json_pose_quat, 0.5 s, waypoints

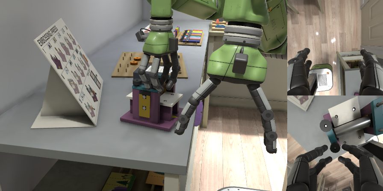R 411 312 935, 0 0 -100, -54 -84 0, 35, tips 18 -26 146, 18 25 146, -18 15 146, -18 -16 146. L 246 628 969, 8 23 -97, 99 -7 7, 126, tips 18 74 147, 18 -74 147, -18 -74 147, -18 74 147. Base. Camera 276 1135 1229, 20 -91 -36, -98 -22 0
{"right": {"position": [0.411, 0.312, 0.935], "rotation": [0.000, 0.959, -0.283, 0.000], "gripper": 0.035, "thumb": [0.018, -0.026, 0.146], "index": [0.018, 0.025, 0.146], "middle": [-0.018, 0.015, 0.146], "ring": [-0.018, -0.016, 0.146]}, "left": {"position": [0.246, 0.628, 0.969], "rotation": [0.056, -0.723, -0.679, -0.111], "gripper": 0.126, "thumb": [0.018, 0.074, 0.147], "index": [0.018, -0.074, 0.147], "middle": [-0.018, -0.074, 0.147], "ring": [-0.018, 0.074, 0.147]}, "base": [0.000, 0.000, 0.000]}

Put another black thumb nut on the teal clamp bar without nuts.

{"right": {"rotation": [0.001, 0.959, -0.283, 0.000], "gripper": 0.031, "thumb": [0.018, -0.024, 0.146], "index": [0.018, 0.023, 0.147], "middle": [-0.018, 0.023, 0.146], "ring": [-0.018, -0.023, 0.146]}, "left": {"position": [0.246, 0.629, 0.969]}, "base": [0.000, 0.000, 0.001]}
